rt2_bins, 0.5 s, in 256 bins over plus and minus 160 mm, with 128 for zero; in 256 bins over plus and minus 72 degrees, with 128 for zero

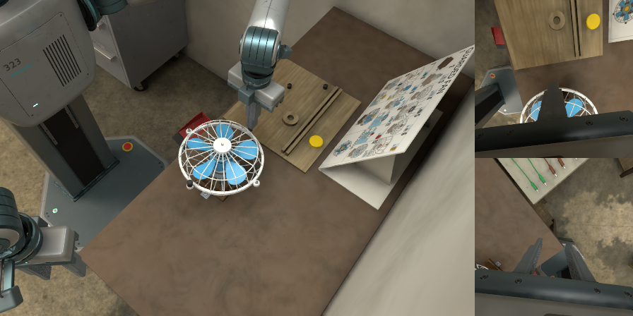R 509 -270 239, 0 0 -100, -72 -70 0, 51. L 531 267 138, 1 -1 -100, 100 -1 1, 0. Base. Camera 841 -210 952, -29 40 -87, 78 63 3

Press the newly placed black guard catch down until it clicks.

0 128 128 128 128 128 128 153 128 127 131 128 128 128 255 128 128 128
